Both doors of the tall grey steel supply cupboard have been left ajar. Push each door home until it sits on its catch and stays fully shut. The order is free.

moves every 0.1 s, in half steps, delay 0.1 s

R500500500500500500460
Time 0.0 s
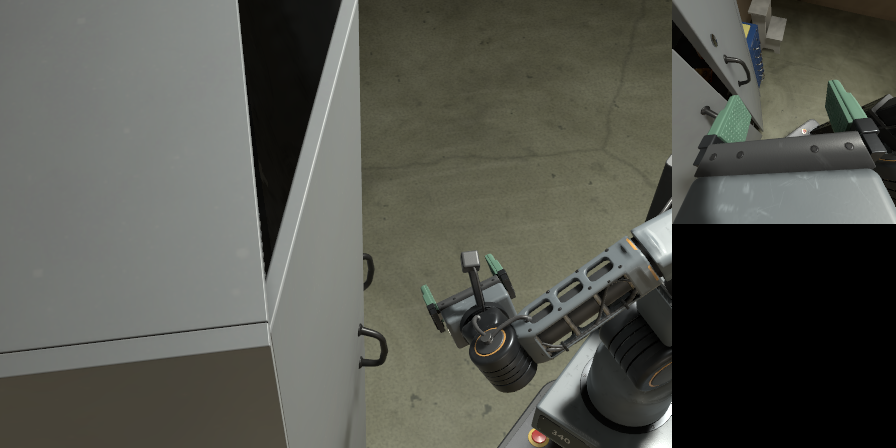C556 R537857465479543588591475534094e619809457

R489502499498492501460
R470506495492478502460
R459508492490468503500
R454508491490466503460
R454508491488466503460
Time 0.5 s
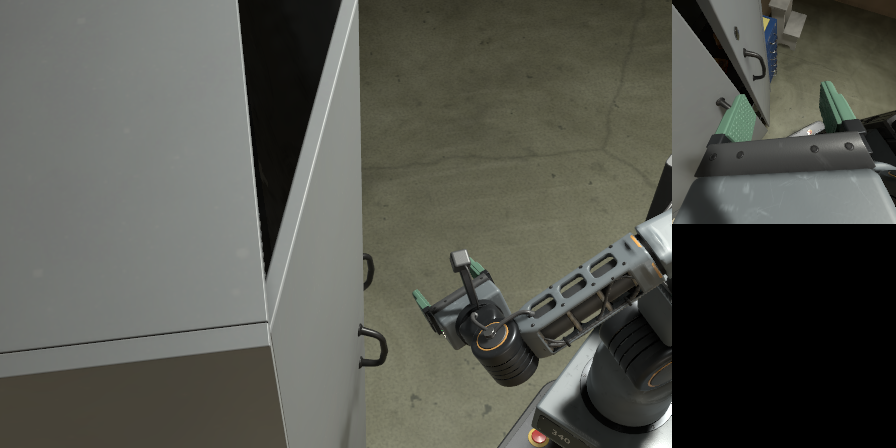C556 R529859464462547579582479552071e621809458

R454508491488464503460
R456508491488464503460
R456506491488464503460
R454506491488464503460
R454506491488464503465
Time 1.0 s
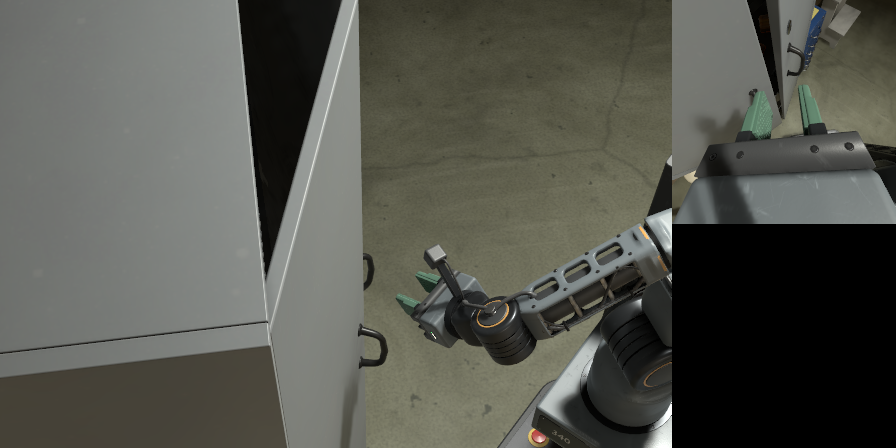C556 R517861461438553558561487578026e625810457

R456504489488466503500
R458504488488466503500
R458504488488464503500
R458502488488464503500
R456500489490468503500
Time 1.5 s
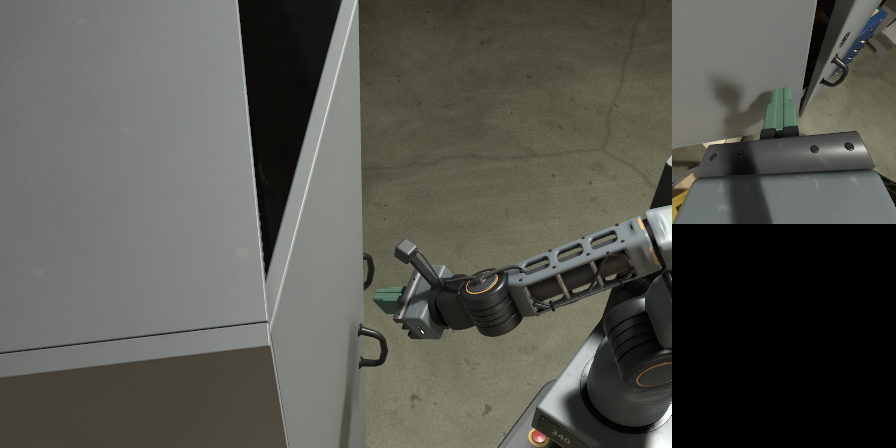C556 R505862458423556529533497594000e624810454

R454500489492474502500
R450498490494482502500
R446500491
R444502492
R445502494
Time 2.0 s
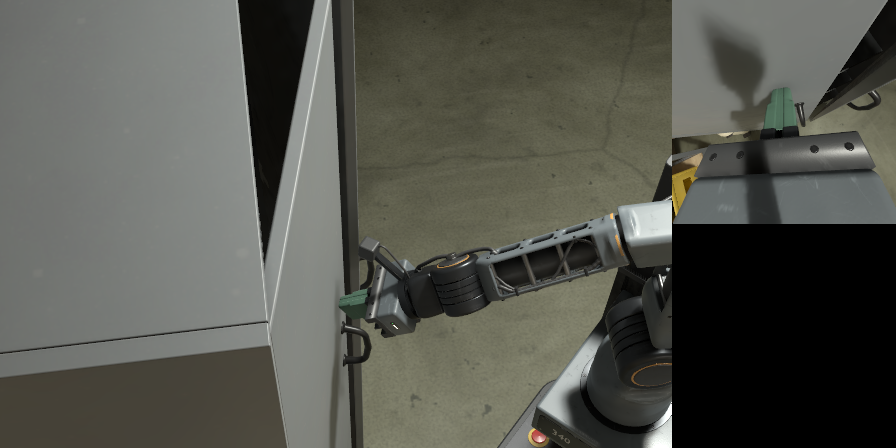C556 R492862456419556516520501598000e613808453

R447500493
R447498493
R447498493
R451500494
R460500496
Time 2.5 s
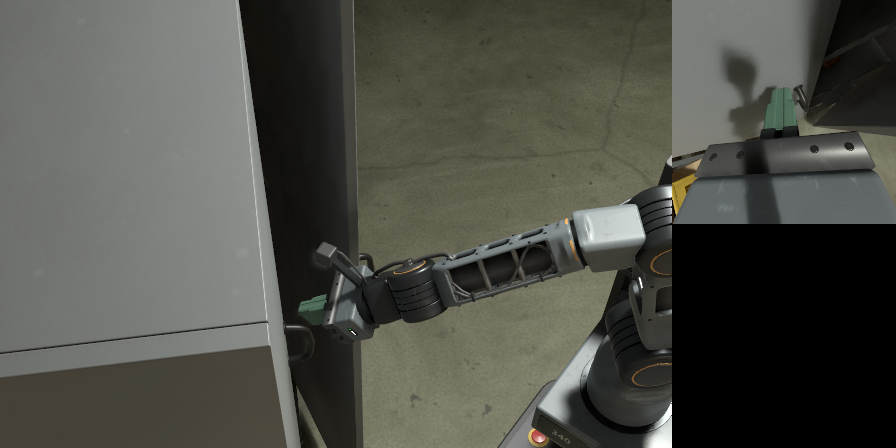C556 R477862454419557516521501598000e599809452

R470500495
R483498496
R494500500
R494500500
hold
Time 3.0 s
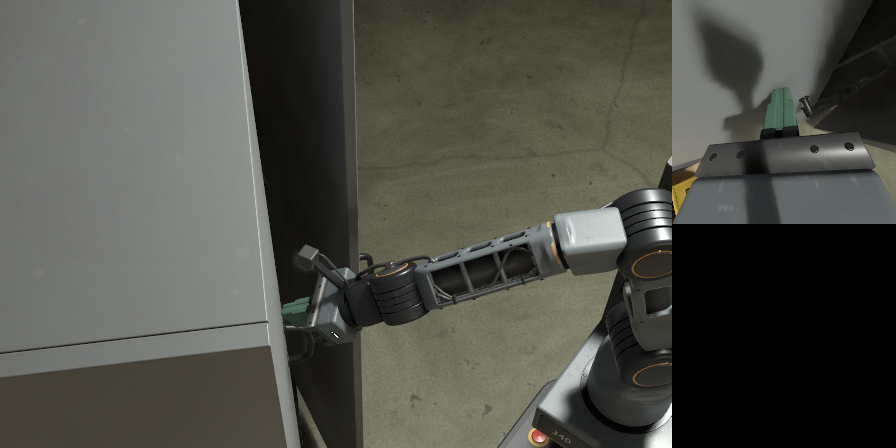C556 R474861454419556516520501598000e595810451

hold
R507498502501496504500
R528496505503490510500
R558496510504486514500
R580494514504482515500
R590496520502480516500
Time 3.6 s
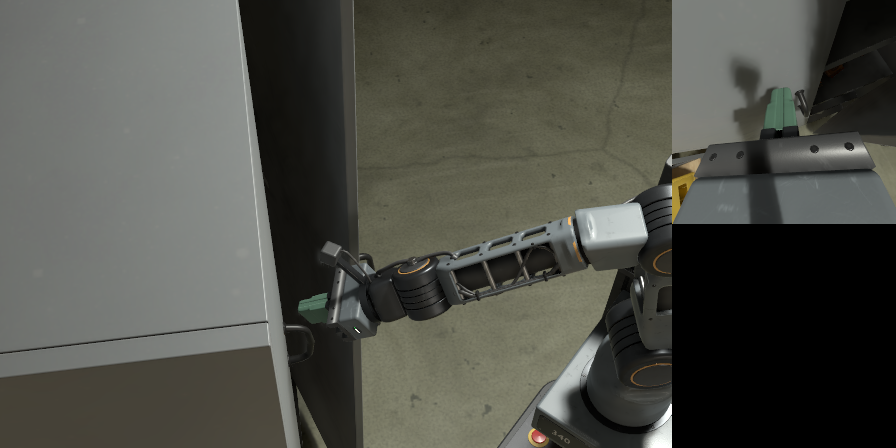C556 R484860456413548509510500599000e608809453

R591496532501482512500
R587494548501486510500
R576492563499492504500
R559494578
R538492591498502494500
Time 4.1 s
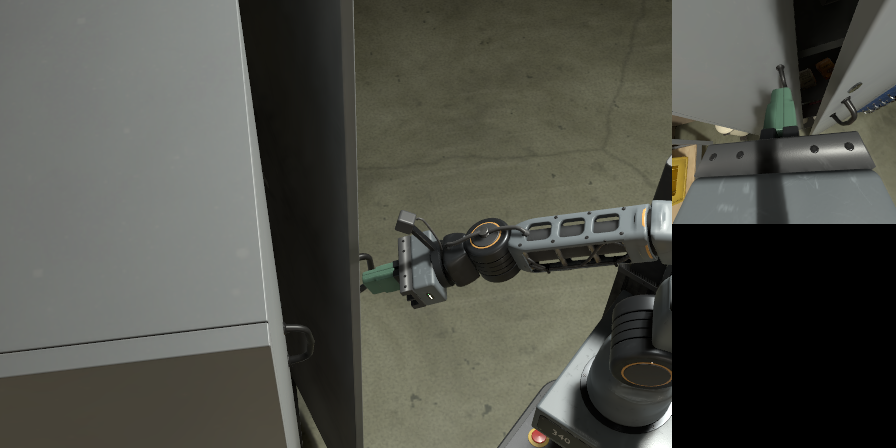C556 R506858470409541500500500600000e628811448

R515490599499502490500
R491488601498500484500
R469490587499496482500
R450496556499490482500
R442498525500486485500
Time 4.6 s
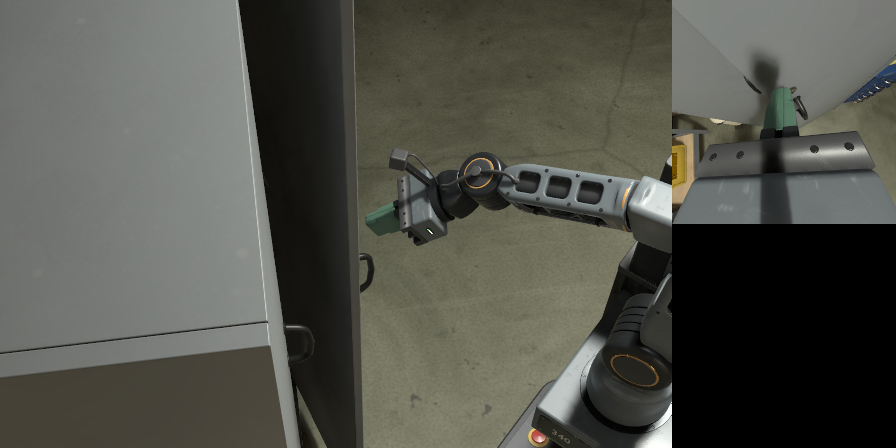C556 R502856492416554496496501600000e614809451

R441500505500490492500
R443500494501494496500
R442500492
R445498494
R447498493
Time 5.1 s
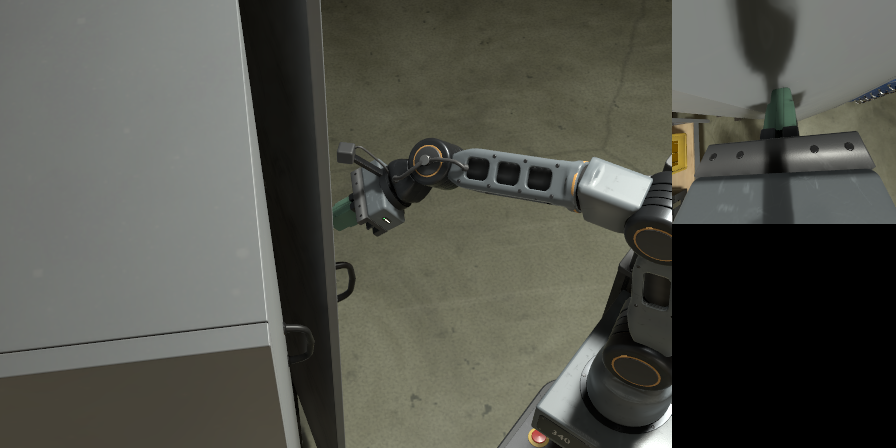C556 R487856492419558492491501600000e601809458

R445500494
R444500492
R447500493
R453500494
R460500496
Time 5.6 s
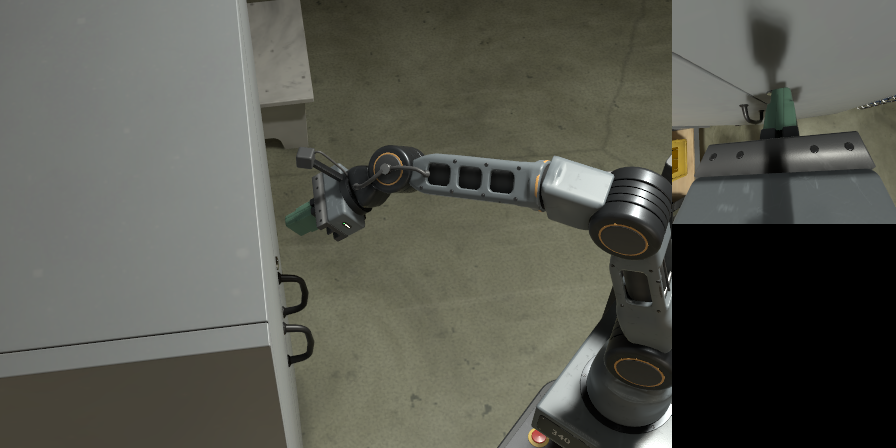C556 R472856490419558492491501600000e590812461

R468498496
R479498497
R485500498
hold
hold
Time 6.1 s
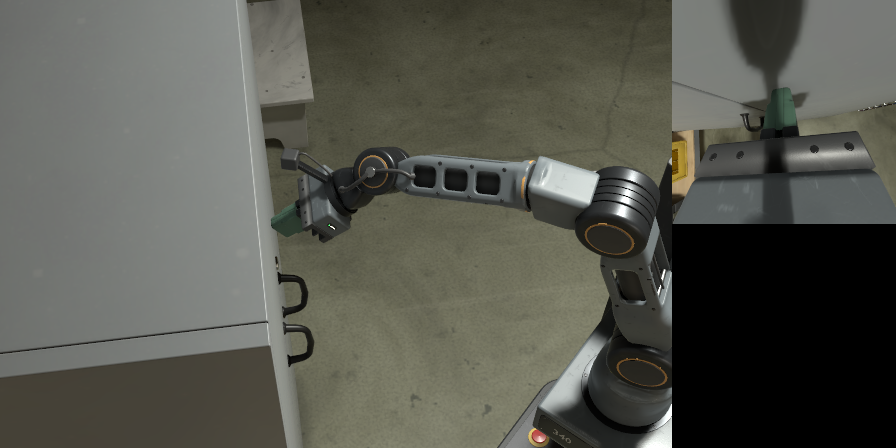C556 R469856490419558492491501600000e587813462

R509500502501500502540
R536500503500500500540
R569502505500500494540
R588498506501500487540
R590502506502500483540
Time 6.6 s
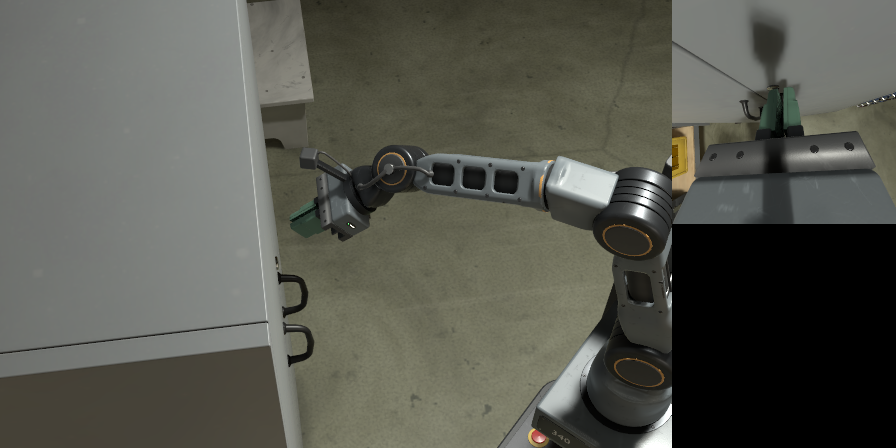C556 R482856490421561492491501600014e596810459

R590504504502500483540
R591502501502500483540
R589502500501500481540
R574504499502500483540
R558502500501500487540
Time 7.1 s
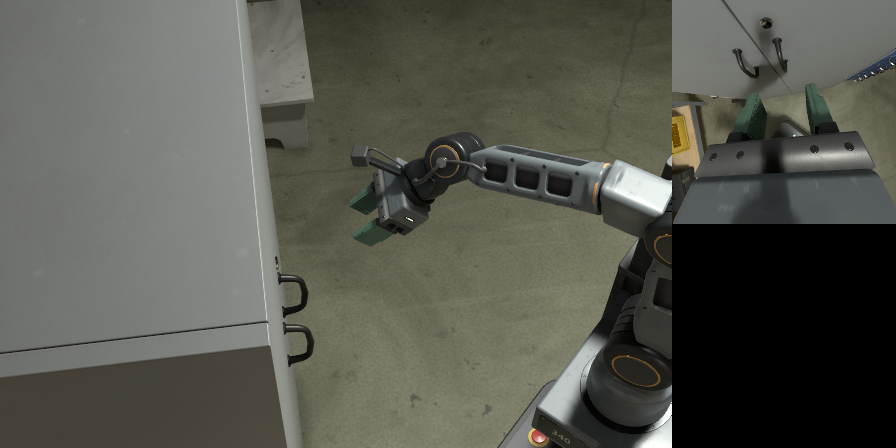C556 R504857491431572493491501600059e611808452

R531502498500500494535
R512502499
hold
hold
hold
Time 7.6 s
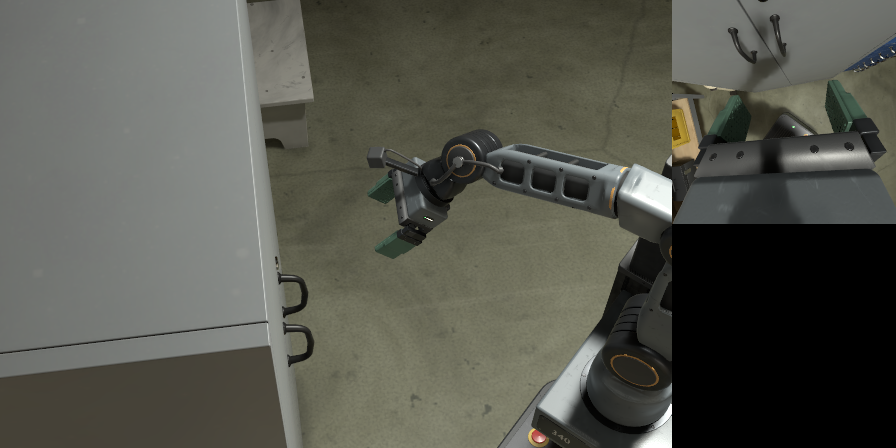C556 R508857491433574493491501600094e614809451

hold
hold
hold
hold
hold
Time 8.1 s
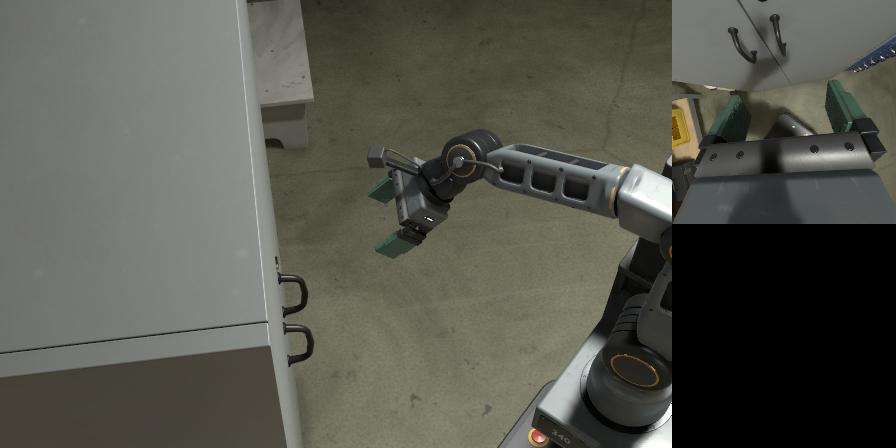C556 R508857491433574493491501600094e614809451

hold
hold
hold
hold
hold
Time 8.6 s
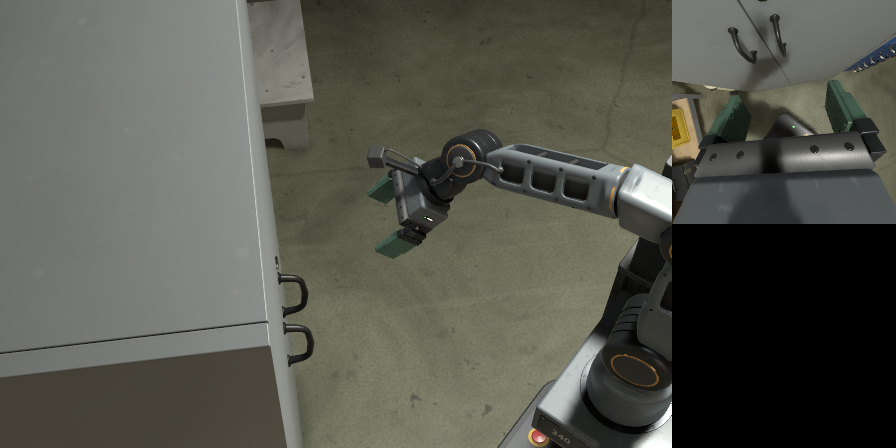C556 R508857491433574493491501600094e614809451

done
